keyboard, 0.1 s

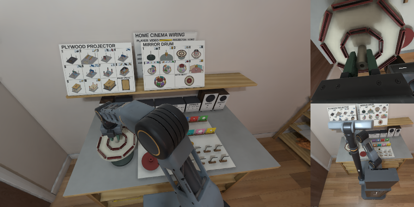R -216 543 383, 0 100 1, 99 -1 11, 24. Base. Head -6 39. Camera 740, 0 63 78, 100 0 0

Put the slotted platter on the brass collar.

> f11 x24
